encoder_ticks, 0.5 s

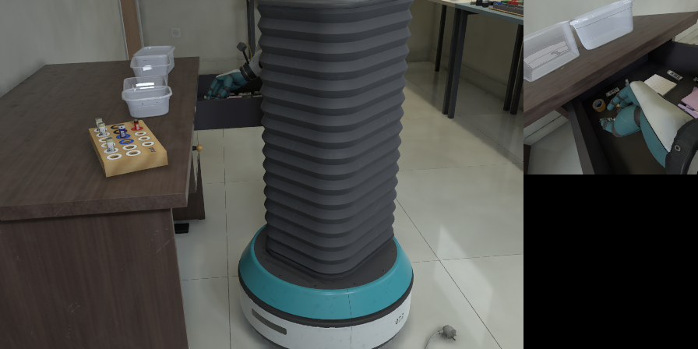R joints -59 30 69 -108 -43 -115, 16 -477 654, 77 1 -63, -1 -100 -4, 11, tips 15 29 125, 15 65 126, 6 44 74, -10 41 66, -21 40 60. Torso joints 343. Base. Camera 1106 797 1141, -65 -63 -42, -68 73 -3
1382,2391,2835,818,1558,739,11,15,29,125,15,65,126,6,44,74,-10,41,66,-21,40,60,343,0,0,2048

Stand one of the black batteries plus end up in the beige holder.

1399,2447,2790,688,1631,721,10,16,29,125,15,65,126,6,44,75,-10,41,66,-22,40,60,343,0,0,2048
